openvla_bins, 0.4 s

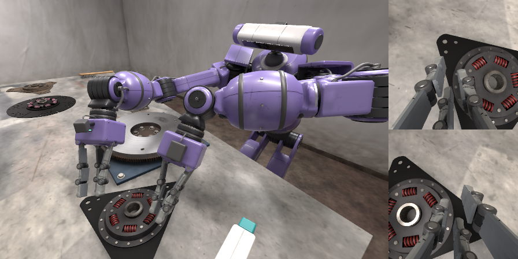R -241 141 477, -4 99 -12, -96 0 29, 14. L -74 172 432, -36 93 -5, -91 -35 21, 14. Camera 439, 3 -87 -49

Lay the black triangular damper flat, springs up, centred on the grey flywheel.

131 146 137 128 128 128 29 125 145 138 128 128 128 28
